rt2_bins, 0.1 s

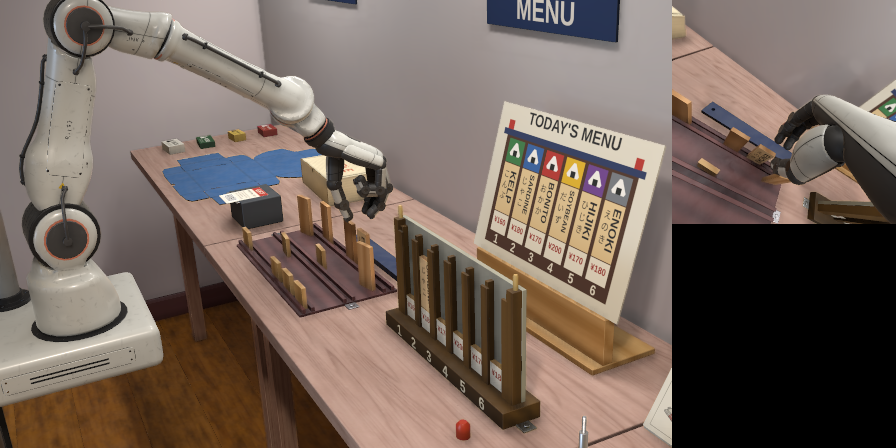R 654 53 154, 0 0 -100, 100 0 0, 27, tips 21 43 177, 34 91 178, 9 91 178, -14 57 94, -31 55 84. Base. Camera 25 -1405 732, 34 87 -36, 92 -39 -8

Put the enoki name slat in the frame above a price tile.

0 131 130 123 128 128 128 209 128 130 128 128 127 128 128 127 128 128 128 128 128 128 128 128 128 128
